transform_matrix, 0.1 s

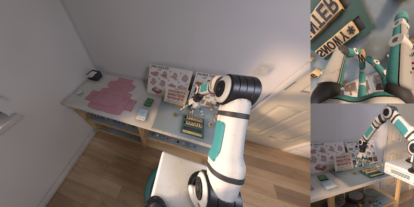R 625 57 53, 0 0 -100, 100 5 0, 24, tips 0 -20 146, 103 -34 138, 11 15 146, -13 18 147, -102 -33 138. Base. Camera 16 210 828, 59 19 -78, 30 -95 0
matrix: -0.048 0.999 0.003 0.625 0.999 0.048 0.000 0.057 0.000 0.003 -1.000 0.053; gripper: 0.024; thumb: 0.000 -0.020 0.146; index: 0.103 -0.034 0.138; middle: 0.011 0.015 0.146; ring: -0.013 0.018 0.147; little: -0.102 -0.033 0.138
base: 0.000 0.000 0.000

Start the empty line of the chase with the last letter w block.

matrix: -0.083 0.996 -0.018 0.605 0.997 0.083 0.002 0.046 0.003 -0.017 -1.000 0.073; gripper: 0.010; thumb: 0.000 -0.016 0.144; index: 0.102 -0.034 0.138; middle: 0.010 0.015 0.146; ring: -0.010 0.012 0.144; little: -0.096 -0.031 0.142
